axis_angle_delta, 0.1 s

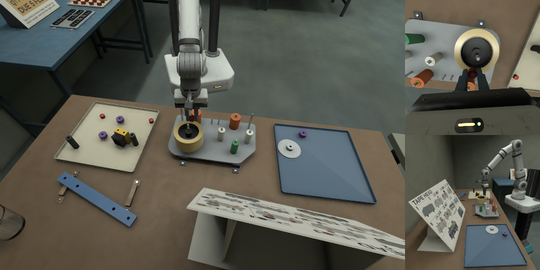R 467 -90 152, 0 -1 -100, -20 -98 1, 19. Base. Camera 980 -186 721, -59 16 -79, 24 97 2

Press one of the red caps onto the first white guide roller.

position: 2.1 5.2 0.5; rotation: 0.95 -0.30 0.03 0.4; gripper: 0.0
base: 0.0 0.0 0.0
